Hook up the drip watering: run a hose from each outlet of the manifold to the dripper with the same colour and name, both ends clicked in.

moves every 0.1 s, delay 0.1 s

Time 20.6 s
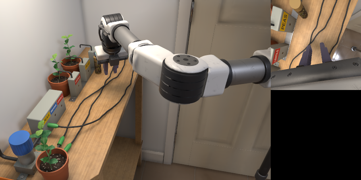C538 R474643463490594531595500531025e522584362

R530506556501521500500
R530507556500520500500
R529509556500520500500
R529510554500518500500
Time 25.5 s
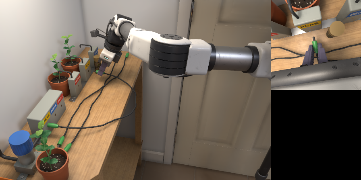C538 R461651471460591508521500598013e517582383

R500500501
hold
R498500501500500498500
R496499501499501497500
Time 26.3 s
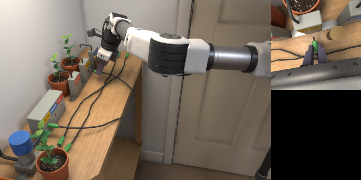C538 R459651472464593507521500598013e516582386

R495499501
R495500502
R494500502
R494500501
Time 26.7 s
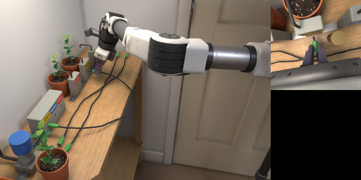C538 R457651472465593507521500598013e516583387

R495500501
R495500501
R494500501
R493499502
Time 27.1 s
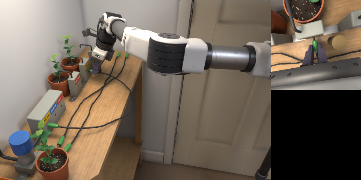C538 R455651473465594507521500598013e516583389

R492500502
R490500503
R490500503
R488500503
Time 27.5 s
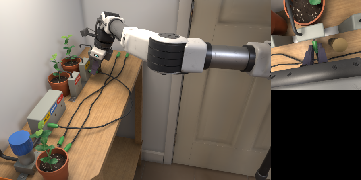C538 R454651473466594507521500598013e516584390

R487500503502501504500
R485500504
R484500504
R485500504501500504500
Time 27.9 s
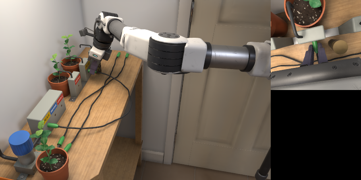C538 R453651473466594507521500598013e516584391

hold
R498503501500500500500
hold
hold
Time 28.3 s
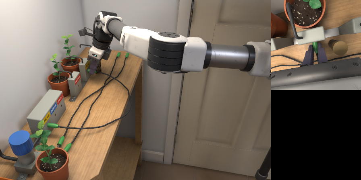C538 R453651473467594506521501598013e516584392

R498503501
hold
hold
R500503500
R502503500
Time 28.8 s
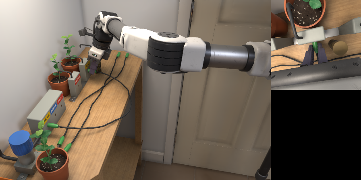C538 R453651473467594506521501598013e516584391

hold
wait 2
R501502500500500499512
hold
hold
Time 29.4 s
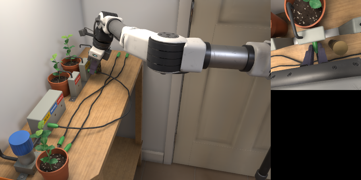C538 R453651473467594507521501598013e516584391

hold
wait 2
R500500500
hold
hold
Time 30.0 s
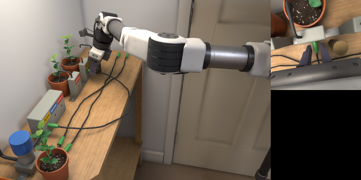C538 R453651473467594506521500598025e516584391

R504490500
R509479500500501500500
R516468504500507500500
R521466509500515499500
R523470516500522500500
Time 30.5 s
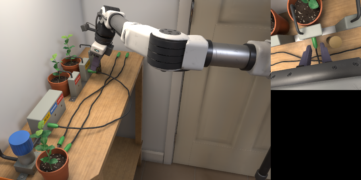C538 R457644474467594508524500597025e516580389

R524480521500527500500
R523489525500530500500
R521496526500530499500
R520501527500530499500
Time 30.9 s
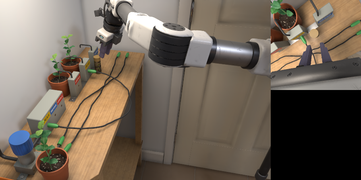C538 R466635481472594519557501582025e517577387

R519504528501530500500
R519508529501530500500
R518511529501529499500
R518513531500529499500
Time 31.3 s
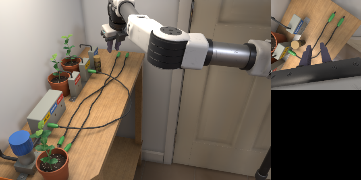C538 R474636493482594529586501551025e516581391

R517515531500530500500
R518519533501530500500
R517521533501529500500
R516522531500524500500
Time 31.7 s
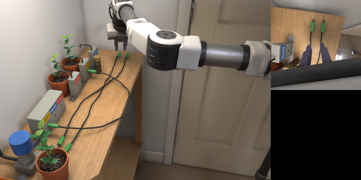C538 R482642505496594534599500512025e516588401

R513521527500517500500
R509519519500509500500
R505515512
R502508506
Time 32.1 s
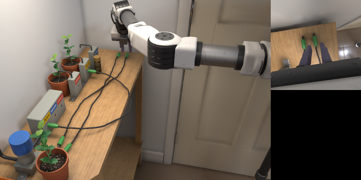C538 R487651517505594534599500486025e517594412

R501503503
hold
hold
R498505500501500500500
R497510501501501499500
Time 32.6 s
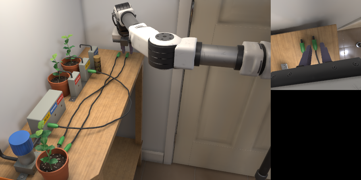C538 R488653518505594535599500485025e517595414

R497514502501502499500
R499513503
R500510503
R500507503
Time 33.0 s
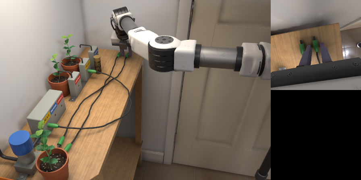C538 R487658519506593536599499484025e518599415

hold
hold
hold
R500503501501500500476
hold
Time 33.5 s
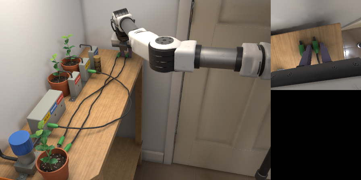C538 R487659519506593536599500484024e518599415

hold
hold
hold
hold
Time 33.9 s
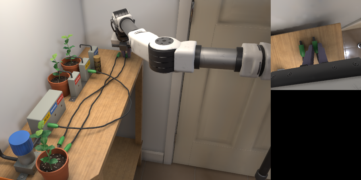C538 R487659519506593536599500484013e518599415

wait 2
R499495498500497500500
R498487495500493500500
R494482491500485500500
R493483488501477500500
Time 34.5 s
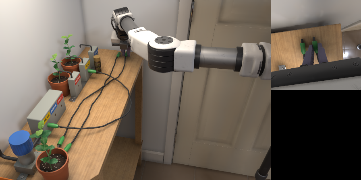C538 R486655518502593537600500494013e517596412

R490486487501472501500
R489488486501470501500
R488490485501469500500
R489493485501468500500
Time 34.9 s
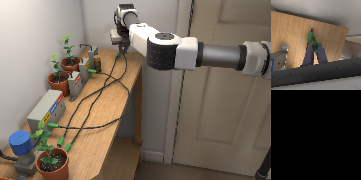C538 R482650513489592536595500530013e516592406

R488495484501468501500
R488495485501468501500
R487497484500468501500
R487498485500468501500
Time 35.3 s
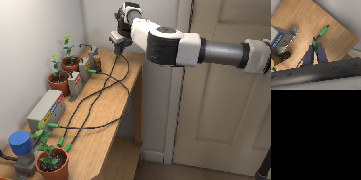C538 R477648506473592529573500568013e516586403

R486500485500469501500
R486500484501469501500
R487502486501473502500
R488504488500478502500
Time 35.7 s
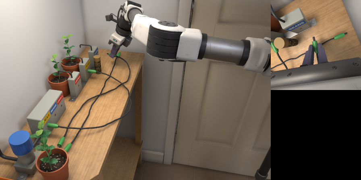C538 R471648499462591514533500594013e516582405

R489506491500487501500
R489508493500494500500
R493507496
hold
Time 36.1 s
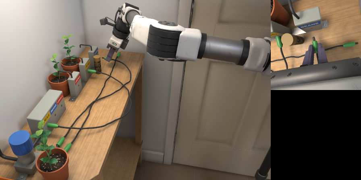C538 R467651497460591509521500598013e516583406

hold
hold
R499499501500500499500
R497499501
R496499502499500498500
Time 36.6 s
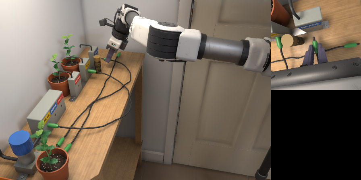C538 R466651497460591509521500598013e516584406

R495500502499500498500
R495500502500500498500
R494500502
R494499502
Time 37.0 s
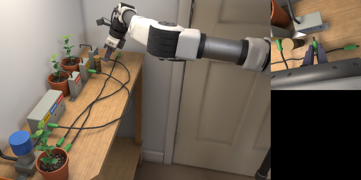C538 R465651497463592508521500598013e517584408

R494499501
R494500501
R494500501
R494500502
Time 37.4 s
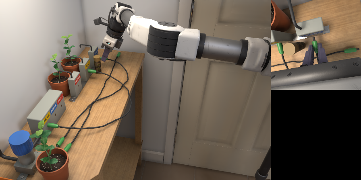C538 R462650498463592508521500598013e517585410

R495500502
R493500502
R490500502500500501500
R488501503
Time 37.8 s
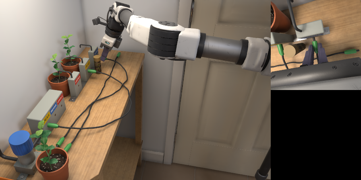C538 R461650498464593508521500598013e517585411

R485501503
R483501504502501504500
R498503501500500500500
hold
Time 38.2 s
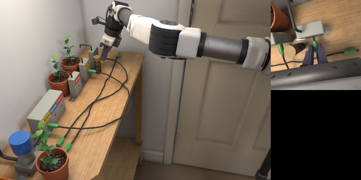C538 R461650498466594506520501598013e518586413

hold
hold
hold
hold
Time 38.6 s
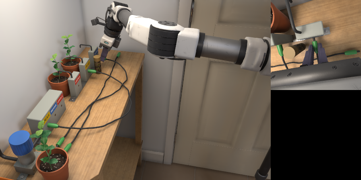C538 R461651498466594506520501598013e517586413

R500500500
R502500500
R504500499
hold
hold
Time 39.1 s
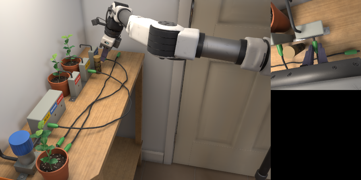C538 R461651498466594506520501598013e517586412

hold
R505500499
R510500498
R511499496501500503500
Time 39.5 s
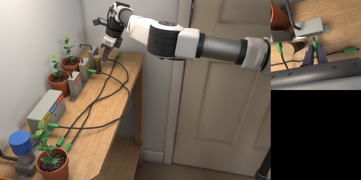C538 R463651498466594506520501598013e517585412

R510500496502501506500
R507500497502501505500
hold
R500500500
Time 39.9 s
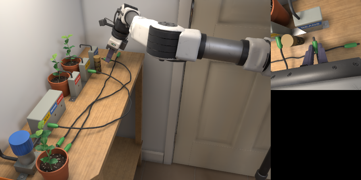C538 R467651496460591509521500598013e516584406

hold
hold
R498499501500500499500
R497498502500500498500
R496498502
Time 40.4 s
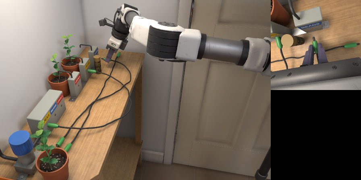C538 R466651497461592509521500598013e516584407

R495499502499500499500
R494499502499500499500
R494499502
R495499501
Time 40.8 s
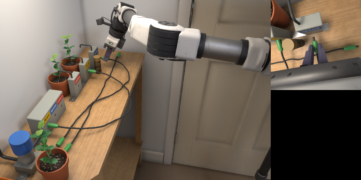C538 R464650498463592508521500598013e517584409

R495500501
R495500501
R495500501
R495500501
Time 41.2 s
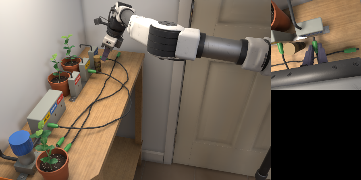C538 R462650498463593508521500598013e517585410

R495500502
R493500502
R491500502
R489500502
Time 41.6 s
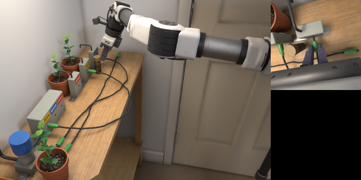C538 R461650498464593507521501598013e517585412

R487500503
R485501503
R483501504502501504500
R480501504503501505500
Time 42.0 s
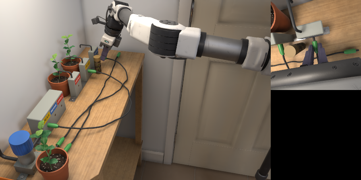C538 R461650498466594506520501598013e518586413

R498503501500500500500
hold
hold
hold
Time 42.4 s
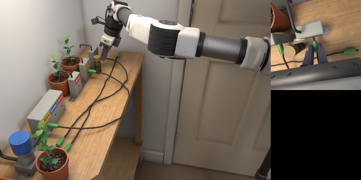C538 R461651499467594505521502598013e517586413

hold
hold
R502499500
R504499499
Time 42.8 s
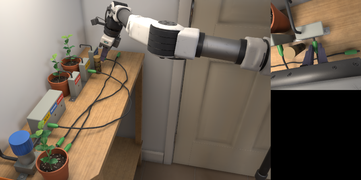C538 R461651498467594506520502598013e517586413

hold
hold
hold
R505500499
R510500498
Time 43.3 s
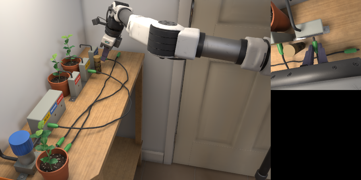C538 R462651498466594506521501598013e517585412

R511500496501500503500
R510501496503500506500
R507501497
R503501498501500502500
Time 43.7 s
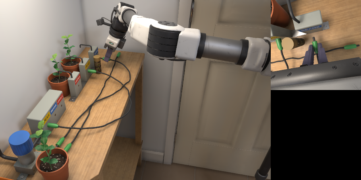C538 R466651497462592508521500598013e517584408

hold
R500500500
hold
R498500501
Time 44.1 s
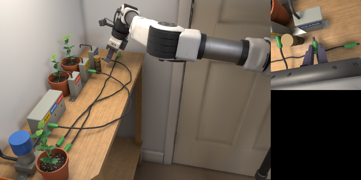C538 R467651496461592508521500598013e516584406

R496501502500500499500
R495502502
R495501502499500499500
R495501502499500499500
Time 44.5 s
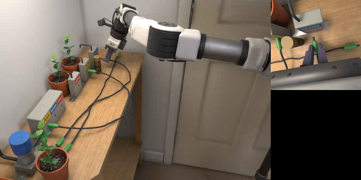C538 R465651497462592508521500598013e517584407

R495500502500500499500
R494500501
R494500501
R495500501
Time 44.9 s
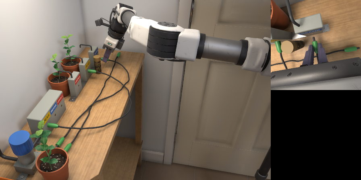C538 R463651498463592508521500598013e517585409

R495500502
R495500501
R495500501
R494500501
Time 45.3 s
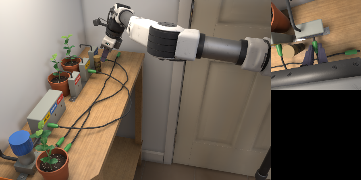C538 R461651498463592508521500598013e517586411

R493500502
R492501502
R491501502
R491501502
